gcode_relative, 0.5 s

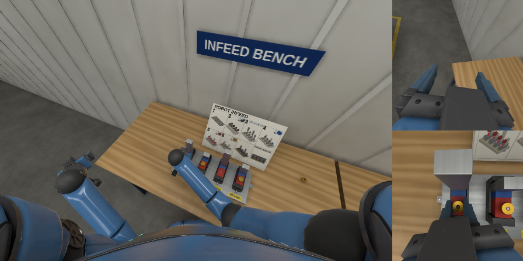R 500 47 86, 48 -13 -87, -25 -97 1, 27. L 392 507 265, 58 55 -60, 71 -70 5, 94. Base. Camera 104 -2 851, 61 -2 -79, -3 -100 0

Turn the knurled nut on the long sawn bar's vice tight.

T1 G91 G1 X-0.2 Y0.5 Z0.4 A-0.2 B-0.2 C-59.8 S0.0
